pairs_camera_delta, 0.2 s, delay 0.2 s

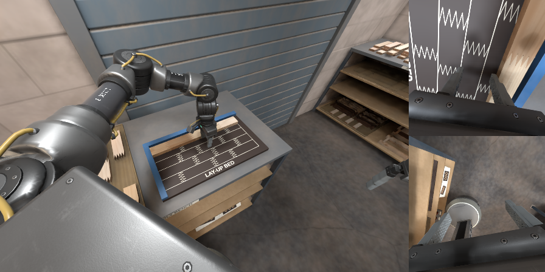R 509 155 419, 0 66 75, 88 36 -32, 110. L 9 20 777, 1 66 75, -47 -66 58, 54. Base. Head 29 49. Camera 648, 0 -66 -75

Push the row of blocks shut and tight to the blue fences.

R: position x=+0 y=+0 z=+0 | L: position x=-21 y=-4 z=+23 rotation rx=-0.5 ry=-0.3 rz=+0.2 | base forward=+0 left=+0 turn_left=+0.0
